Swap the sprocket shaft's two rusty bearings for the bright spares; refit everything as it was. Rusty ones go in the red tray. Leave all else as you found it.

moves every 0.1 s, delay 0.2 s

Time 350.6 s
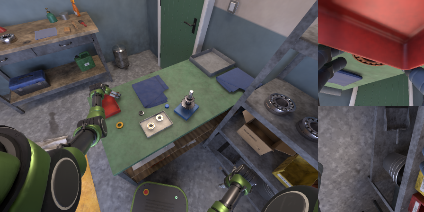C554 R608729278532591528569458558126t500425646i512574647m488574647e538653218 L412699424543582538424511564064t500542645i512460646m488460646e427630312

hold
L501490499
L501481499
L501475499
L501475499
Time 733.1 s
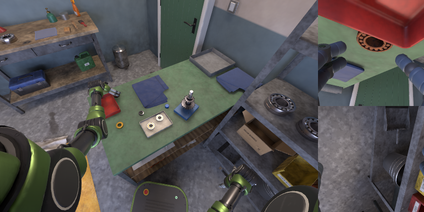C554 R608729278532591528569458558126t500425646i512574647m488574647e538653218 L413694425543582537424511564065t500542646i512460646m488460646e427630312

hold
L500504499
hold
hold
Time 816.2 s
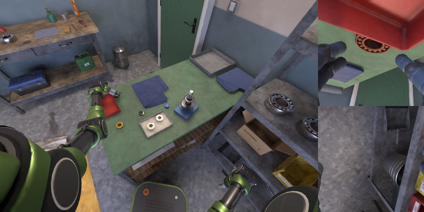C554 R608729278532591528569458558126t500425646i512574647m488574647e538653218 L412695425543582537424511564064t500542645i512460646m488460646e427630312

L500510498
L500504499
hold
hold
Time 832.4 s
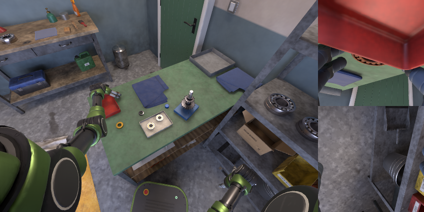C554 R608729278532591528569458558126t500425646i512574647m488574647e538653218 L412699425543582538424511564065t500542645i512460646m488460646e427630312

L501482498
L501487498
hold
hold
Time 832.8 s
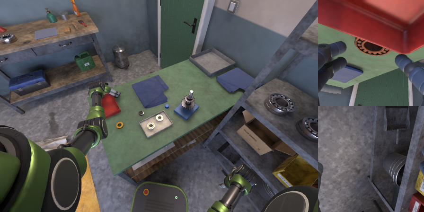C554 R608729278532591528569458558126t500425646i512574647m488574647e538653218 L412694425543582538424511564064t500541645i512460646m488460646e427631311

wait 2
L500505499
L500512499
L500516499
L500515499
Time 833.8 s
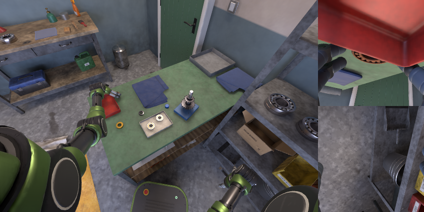C554 R608729278532591528569458558126t500425646i512574647m488574647e538653217 L412699425543582538424511564064t500541645i512460646m488460646e427630312

hold
L501493499
L501487499
L501482499
L501483499
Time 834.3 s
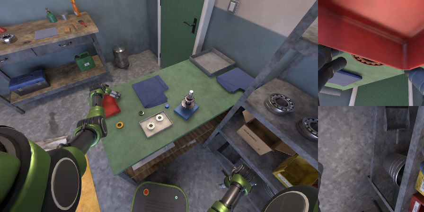C554 R608729278532591528569458558126t500425646i512574647m488574647e538653218 L412698425543582538424511564064t500541645i512460646m488460646e427630312

L501487499
hold
hold
hold
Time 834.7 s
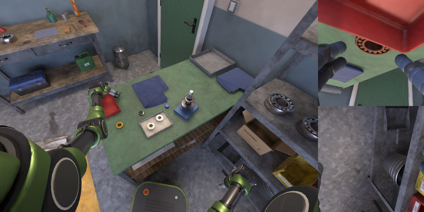C554 R608729278532591528569458558126t500425646i512574647m488574647e538653218 L412693425543582538424511564064t500541645i512460646m488460646e427631311

hold
L500506499
L500513499
L500516499
L500514499
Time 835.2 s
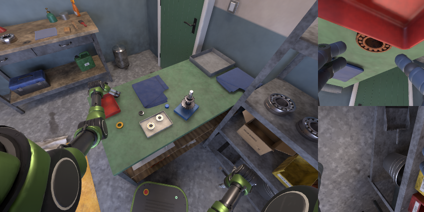C554 R608729278532591528569458558126t500425646i512574647m488574647e538653218 L412694425543582538424511564064t500541645i512460646m488460646e427631311

L500509498
hold
hold
hold
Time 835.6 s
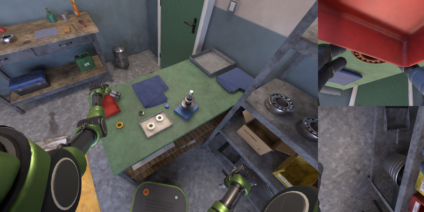C554 R608729278532591528569458558126t500425646i512574647m488574647e538653217 L412699425543582538424511564064t500541645i512460646m488460646e427630312

L501493499t500501500
L501487499
L501482499
L501483499
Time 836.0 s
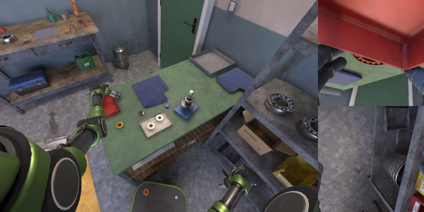C554 R608729278532591528569458558126t500425646i512574647m488574647e538653217 L412697425543582538424511564064t500542645i512460646m488460646e427630312

L501487499
hold
hold
L500498499
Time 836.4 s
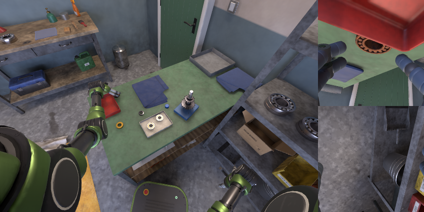C554 R608729278532591528569458558126t500425646i512574647m488574647e538653218 L412693425543582538424511564065t500542645i512460646m488460646e427631311

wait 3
L500506499
L500513499
L500517499
L500515499
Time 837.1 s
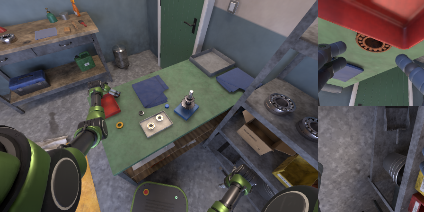C554 R608729278532591528569458558126t500425646i512574647m488574647e538653218 L412695425543582538424511564065t500542645i512460646m488460646e427631311

hold
L501504498
hold
hold
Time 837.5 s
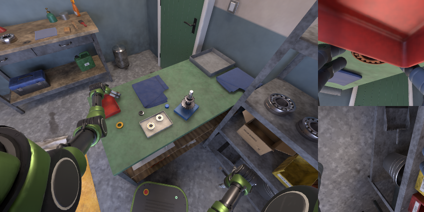C554 R608729278532591528569458558126t500425646i512574647m488574647e538653217 L412699425543582538424511564065t500542645i512460646m488460646e427630312

Lt500499500
L500498499
L500493499
L500487499
L500482499
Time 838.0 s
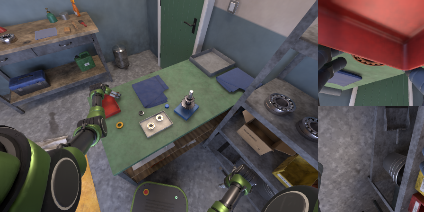C554 R608729278532591528569458558126t500425646i512574647m488574647e538653218 L412699425543582538424511564064t500542645i512460646m488460646e427630312

L501482498
L501487499
hold
hold
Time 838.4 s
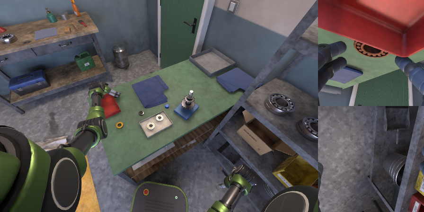C554 R608729278532591528569458558126t500425646i512574647m488574647e538653218 L412694424543582538424511564064t500541645i512460646m488460646e427631311

hold
hold
L500505498
L500512498
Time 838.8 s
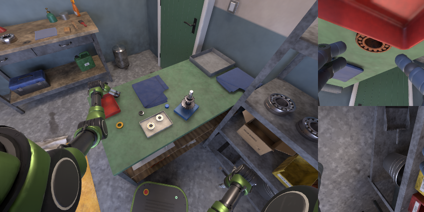C554 R608729278532591528569458558126t500425646i512574647m488574647e538653218 L412693425543582538424511564064t500541645i512460646m488460646e427631311

L500516498
L501515499
hold
L501504499
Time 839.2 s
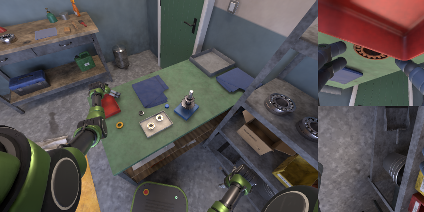C554 R608729278532591528569458558126t500425646i512574647m488574647e538653218 L412698425543582538424511564064t500541645i512460646m488460646e427630312

hold
hold
hold
L500493499
L500487499
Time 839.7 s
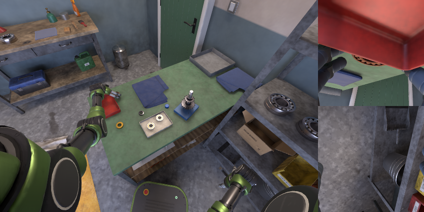C554 R608729278532591528569458558126t500425646i512574647m488574647e538653218 L412699425543582538424511564064t500541645i512460646m488460646e427630312

L500482499
L501483498
L501487498
hold
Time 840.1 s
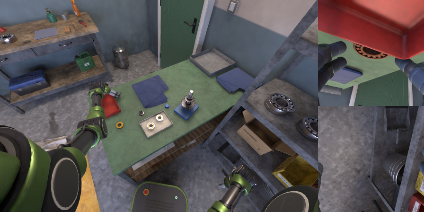C554 R608729278532591528569458558126t500425646i512574647m488574647e538653218 L412694424543582538424511564064t500541645i512460646m488460646e427631311

hold
hold
hold
L500506500
L501513500
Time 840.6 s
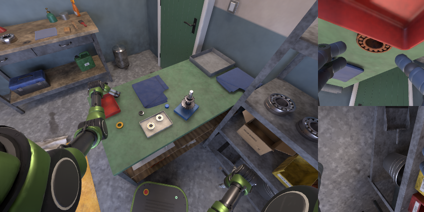C554 R608729278532591528569458558126t500425646i512574647m488574647e538653218 L412693424543582538424511564064t500541645i512460646m488460646e427631310

L501516500
L501514499
L501509499
hold
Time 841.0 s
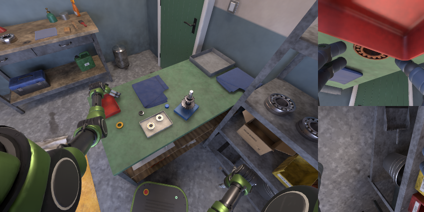C554 R608729278532591528569458558126t500425646i512574647m488574647e538653218 L412698425543582538424511564064t500541645i512460646m488460646e427630312

hold
hold
hold
L500493499t500501500
L500487499
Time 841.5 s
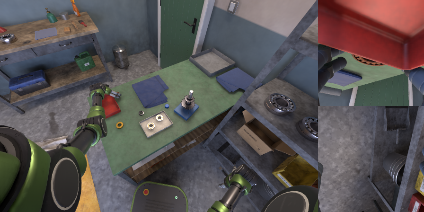C554 R608729278532591528569458558126t500425646i512574647m488574647e538653218 L412699425543582538424511564064t500541645i512460646m488460646e427630312

L500482499
L501483498
L501487498
hold
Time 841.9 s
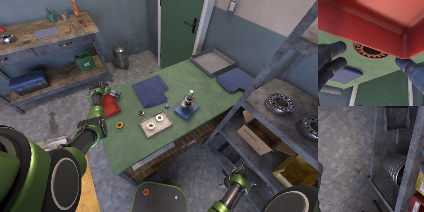C554 R608729278532591528569458558126t500425646i512574647m488574647e538653218 L412695425543582538424511564065t500542645i512460646m488460646e427631311

hold
hold
hold
L500506499500501500500
L500513499
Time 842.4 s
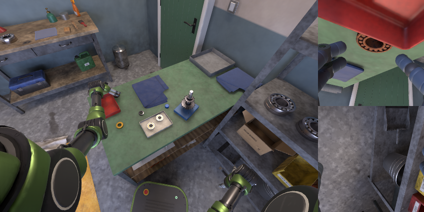C554 R608729278532591528569458558126t500425646i512574647m488574647e538653218 L413693425543582538424511564065t500542645i512460646m488460646e428631311

L500516499
L500514499
L500509498
hold
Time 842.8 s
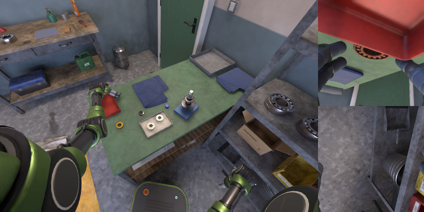C554 R608729278532591528569458558126t500425646i512574647m488574647e538653218 L412698425544582537424511565065t500542645i512460646m488460646e427630312

hold
hold
L500493499
L501487499t500499500
L501482500
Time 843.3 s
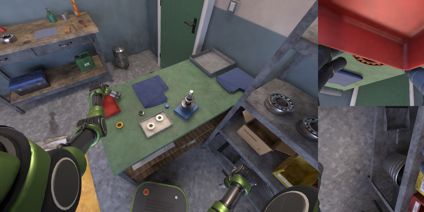C554 R608729278532591528569458558126t500425646i512574647m488574647e538653218 L412699425544582537424511564065t500542645i512460646m488460646e427630312

L501483499
L501487499
hold
hold
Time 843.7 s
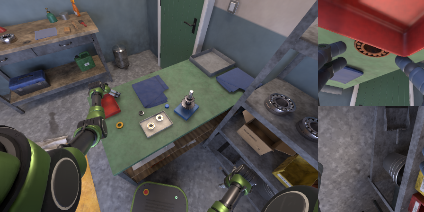C554 R608729278532591528569458558126t500425646i512574647m488574647e538653218 L412694425543582537424511564064t500541645i512460646m488460646e427631311

L500498499
hold
hold
hold
L500506499
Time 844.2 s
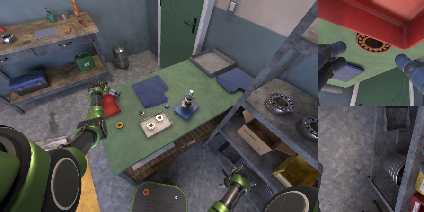C554 R608729278532591528569458558126t500425646i512574647m488574647e538653218 L412693425544582537424511564064t500541645i512460646m488460646e427631311

L500513499
L500516499
L500515498500499500500
L500509498
hold
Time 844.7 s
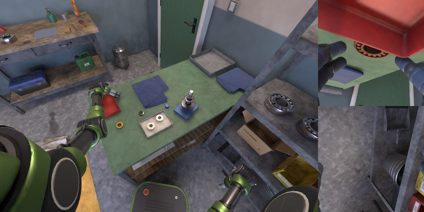C554 R608729278532591528569458558126t500425646i512574647m488574647e538653218 L412698425544582537424511564064t500541645i512460646m488460646e427630312

L501500499
hold
Lt500501500
hold
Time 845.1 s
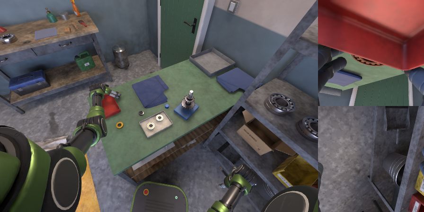C554 R608729278532591528569458558126t500425646i512574647m488574647e538653218 L412699425543582538424511564064t500541645i512460646m488460646e427629312

L501496499
L500490499
L500484499
L500482499
L501485499
L501490499
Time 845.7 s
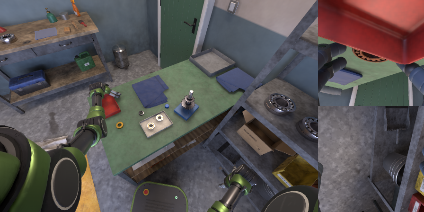C554 R608729278532591528569458558126t500425646i512574647m488574647e538653217 L412696425543582538424511564065t500542645i512460646m488460646e427630311

hold
hold
hold
L501506499
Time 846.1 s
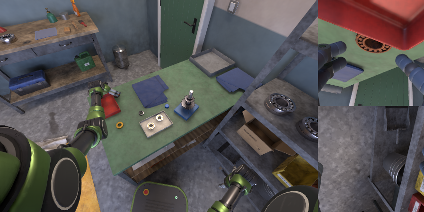C554 R608729278532591528569458558126t500425646i512574647m488574647e538653218 L412693425543582538424511564065t500542645i512460646m488460646e427631311

L501512499
L501516499
L501514499
L501509499
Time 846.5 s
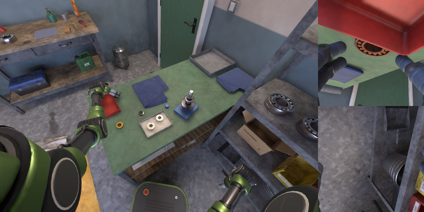C554 R608729278532591528569458558126t500425646i512574647m488574647e538653218 L412696425543582538424511564065t500542645i512460646m488460646e427630312

L500504499
hold
hold
hold
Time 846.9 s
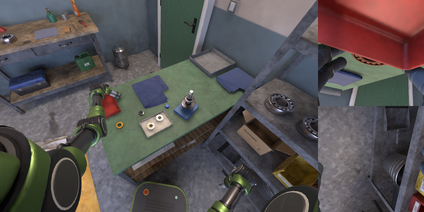C554 R608729278532591528569458558126t500425646i512574647m488574647e538653218 L412699425543582538424511564065t500542645i512460646m488460646e427629313

L501493499
L501487499
L501482499
L501483498
L501487498
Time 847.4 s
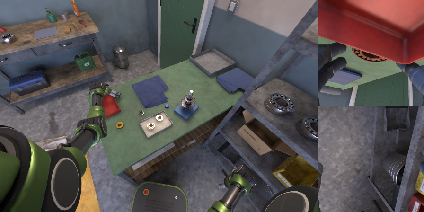C554 R608729278532591528569458558126t500425646i512574647m488574647e538653217 L413695425543582538424511564065t500542645i512460646m488460646e427630312

hold
hold
hold
hold
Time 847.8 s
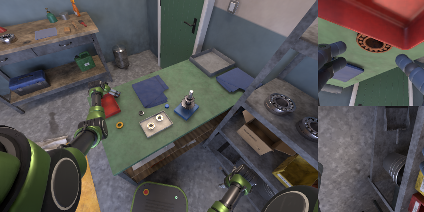C554 R608729278532591528569458558126t500425646i512574647m488574647e538653218 L413693425543582538424511564065t500542645i512460646m488460646e428631311

L500506499
L499513499
L499516499
L500514499
L500509498500500501500
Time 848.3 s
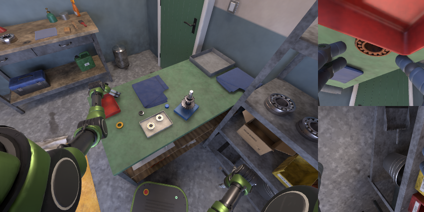C554 R608729278532591528569458558126t500425646i512574647m488574647e538653218 L412697425543582538424511564065t500542645i512460646m488460646e427630312

hold
hold
L501499499
hold
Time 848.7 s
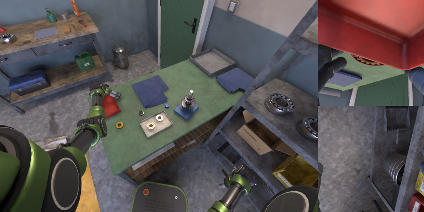C554 R608729278532591528569458558126t500425646i512574647m488574647e538653218 L412699425543582538424510564065t500542645i512460646m488460646e427630312

hold
L501493499
L500487499
L500482499
L500483498
L501487498
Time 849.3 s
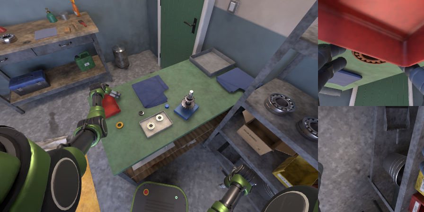C554 R608729278532591528569458558126t500425646i512574647m488574647e538653217 L412697425543582538424510564065t500542645i512460646m488460646e427630311

hold
hold
hold
hold
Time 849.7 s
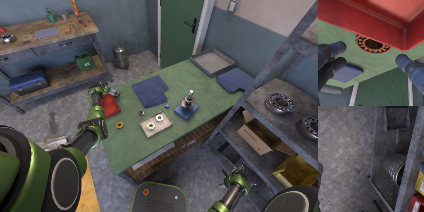C554 R608729278532591528569458558126t500425646i512574647m488574647e538653218 L412693425543582538424510564065t500542645i512460646m488460646e428631311

L500506500
L500513500
L500516499
L501514499
L501509498
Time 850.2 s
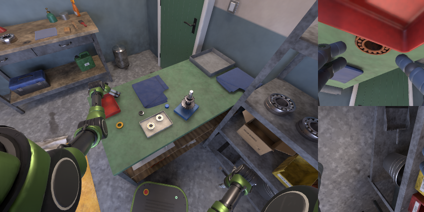C554 R608729278532591528569458558126t500425646i512574647m488574647e538653218 L412696425543582537424510564065t500542645i512460646m488460646e427630312

hold
hold
hold
L500493499
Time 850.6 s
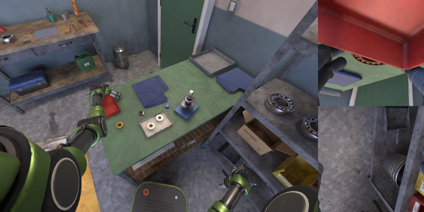C554 R608729278532591528569458558126t500425646i512574647m488574647e538653218 L412699425543582538424510564065t500542645i512460646m488460646e427630312

L500487499
L500483499
L501483499
L501487499
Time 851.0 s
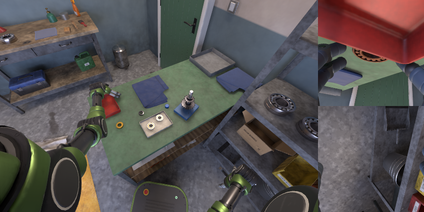C554 R608729278532591528569458558126t500425646i512574647m488574647e538653217 L412695425543582538424510564065t500542645i512460646m488460646e427630311

L501492499
hold
hold
hold
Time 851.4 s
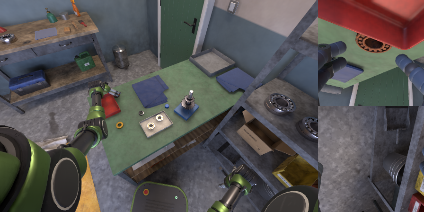C554 R608729278532591528569458558126t500425646i512574647m488574647e538653218 L412693425543582538424510564065t500542645i512460646m488460646e428631311

L500506499
L500513499500500499500
L500516499
L500514499
L501509498
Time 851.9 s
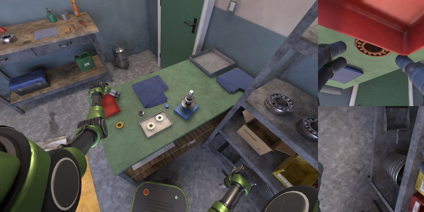C554 R608729278532591528569458558126t500425646i512574647m488574647e538653218 L412697425543582537424511564065t500542645i512460646m488460646e427630312

hold
hold
hold
L500493499t500499500
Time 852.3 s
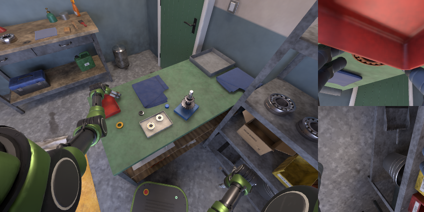C554 R608729278532591528569458558126t500425646i512574647m488574647e538653218 L412699425543582538424511564065t500542645i512460646m488460646e427629312

L500487499
L500482500
L500483499
L501487499
